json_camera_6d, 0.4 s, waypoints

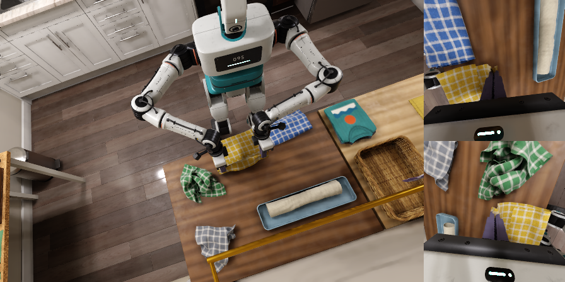R 54 135 1094, 21 56 80, -25 -76 60, 3. L 250 65 1100, 21 56 80, 26 76 -60, 2. Base. Camera 1976, -14 -34 -93
{"right": {"position": [0.054, 0.135, 1.094], "rotation": [-0.943, 0.332, 0.019, -0.255, -0.758, 0.600], "gripper": 0.003}, "left": {"position": [0.250, 0.065, 1.100], "rotation": [0.943, -0.332, -0.016, 0.257, 0.759, -0.598], "gripper": 0.002}, "base": [0.000, 0.000, 0.000]}

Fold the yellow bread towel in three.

{"right": {"position": [0.035, 0.084, 1.111], "rotation": [-0.943, 0.332, 0.022, -0.231, -0.700, 0.676], "gripper": 0.003}, "left": {"position": [0.235, 0.019, 1.115], "rotation": [0.942, -0.335, -0.023, 0.231, 0.698, -0.678], "gripper": 0.003}, "base": [0.000, 0.000, 0.000]}
